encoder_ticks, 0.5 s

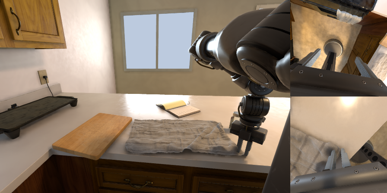R joints 135 86 81 115 56 -12 26, -116 -571 20, 0 0 -100, -72 70 0, 17. L joints 149 -11 -128 91 -33 56 -158, 455 -45 405, 0 0 -100, 0 -100 0, 110. Torso joints 865. Camera 249 -50 432, 9 -95 -31, -100 -8 -2
3579,3026,2969,3357,2688,1915,2348,17,3740,1921,586,3086,1674,2685,250,110,865

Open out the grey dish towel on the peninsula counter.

3564,3029,2951,3375,2724,1915,2299,29,3740,1922,586,3087,1674,2684,250,110,865
